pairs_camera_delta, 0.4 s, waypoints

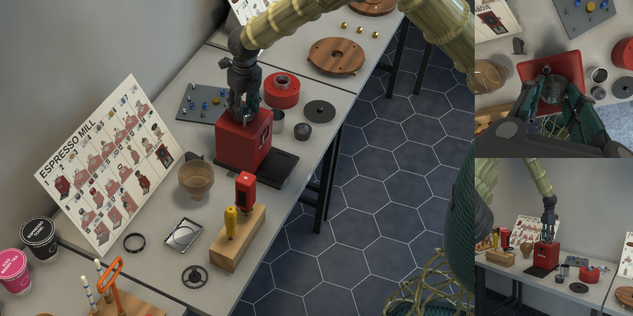R 19 -139 1775, 0 65 76, 84 -41 36, 42. Base. Camera 1452, 0 -66 -75

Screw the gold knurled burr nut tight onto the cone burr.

position x=+1 y=-16 z=-18 rotation rx=-0.2 ry=+0.2 rz=+0.5
